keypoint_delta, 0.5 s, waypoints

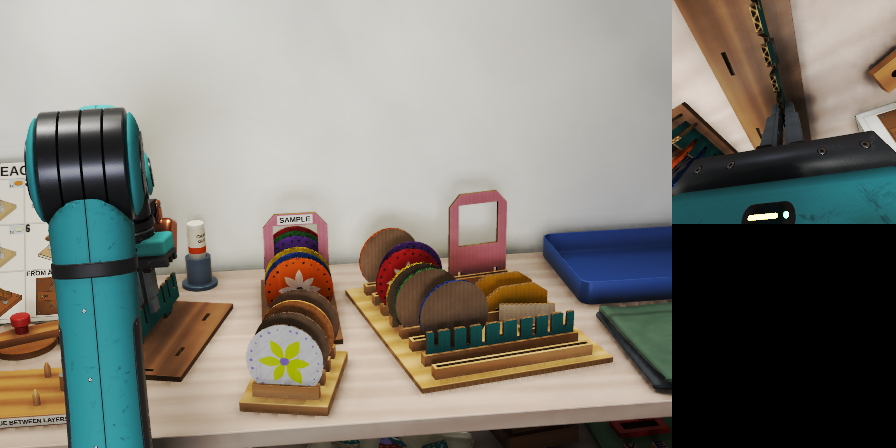R -333 659 1561, 10 100 -2, -98 10 19, 5. Camera 716, -1 32 95, 100 3 0

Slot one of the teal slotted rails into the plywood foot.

R495510500496501501507500499
